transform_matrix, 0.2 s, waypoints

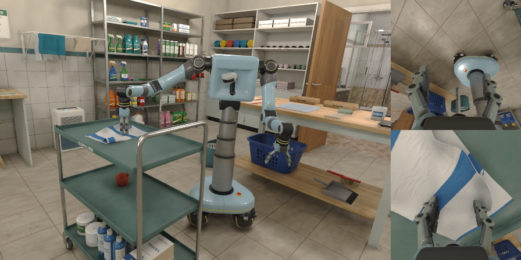R 403 -649 818, -3 -1 -100, -99 -16 3, 74. L 450 241 686, -23 0 -97, 0 -100 0, 104. Camera 1790 -269 1233, -96 2 -27, 0 100 6
right matrix: 0.159 -0.987 -0.033 0.403 -0.987 -0.159 -0.006 -0.649 0.001 0.034 -0.999 0.818; gripper: 0.074
left matrix: 0.973 0.000 -0.232 0.450 0.001 -1.000 0.002 0.241 -0.232 -0.002 -0.973 0.686; gripper: 0.104

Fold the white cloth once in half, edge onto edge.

right matrix: 0.159 -0.987 -0.028 0.386 -0.987 -0.159 -0.004 -0.651 -0.001 0.028 -1.000 0.810; gripper: 0.104
left matrix: 0.975 0.000 -0.223 0.449 0.001 -1.000 0.003 0.241 -0.223 -0.003 -0.975 0.686
